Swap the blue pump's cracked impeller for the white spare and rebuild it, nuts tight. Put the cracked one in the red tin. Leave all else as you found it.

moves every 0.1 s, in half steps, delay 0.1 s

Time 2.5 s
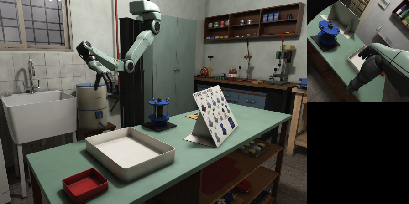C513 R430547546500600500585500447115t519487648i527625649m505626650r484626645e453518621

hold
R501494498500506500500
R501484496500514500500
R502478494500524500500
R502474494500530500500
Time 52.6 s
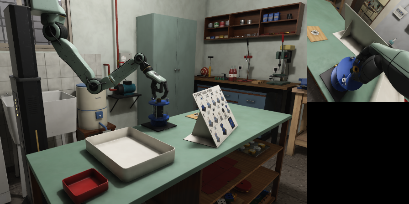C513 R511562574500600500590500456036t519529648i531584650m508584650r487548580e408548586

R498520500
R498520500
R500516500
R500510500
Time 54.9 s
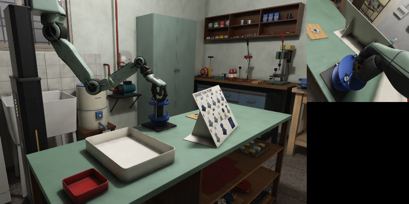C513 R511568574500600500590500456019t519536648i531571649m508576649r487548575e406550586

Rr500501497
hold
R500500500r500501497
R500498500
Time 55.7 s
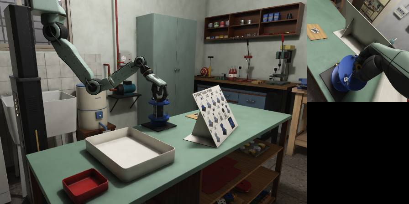C513 R512567574500600500590500456019t519536648i530572650m508576650r487550568e406549586

R500484500
R500488498
hold
hold
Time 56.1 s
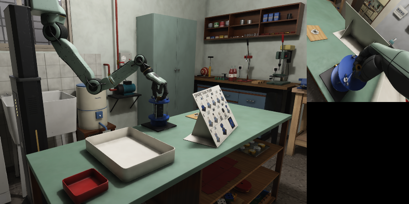C513 R512565574500600500590500456019t519536648i531571650m508576650r487551567e407549586

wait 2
R500494500
R500490500
R500486500
R500484500
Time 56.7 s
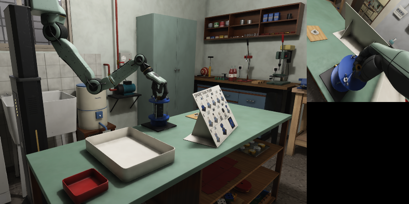C513 R512564574500600500590500456019t519536648i531571650m508576650r487551567e407548586

R498484500
R498478500
R498470500
R498466496
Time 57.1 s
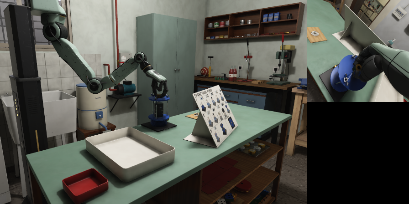C513 R512560574500600500590500456019t519536648i531571650m508576650r487551567e409547586

R504472476
R509480452500496500500
R515488427500494500500
R518496407500492500500
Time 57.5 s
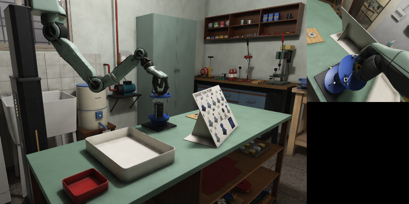C513 R513555566500600500591500458019t519536648i531571650m508576650r487551567e412545583

R519498399500490500500
R516504401500490500500
R516522411500488498500
R515548425500488498500
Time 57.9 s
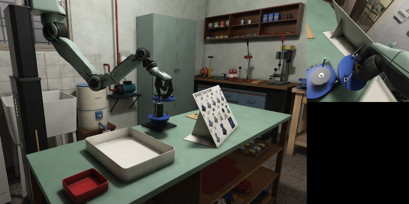C513 R517556544499600500594501465019t519536648i531571650m508576650r487551567e415541572

R512572443500488498500
R507586458500488498500
R504594464498490498500
R506594466498490498500
